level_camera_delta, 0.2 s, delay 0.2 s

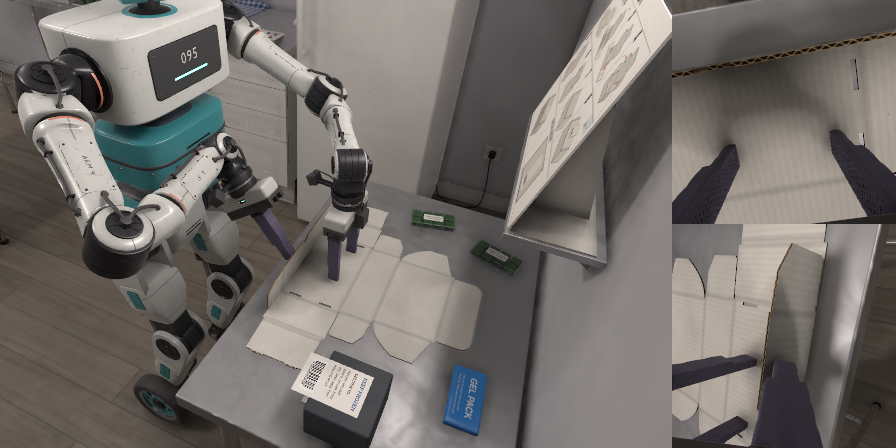R -69 677 711, 54 81 -23, -74 59 32, 0. L 53 726 741, 1 100 0, 42 0 91, 90. Base. Camera 741, 3 64 77, 100 -5 0

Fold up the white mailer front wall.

R531520486495500491500 L498512502500500501501 B500500500
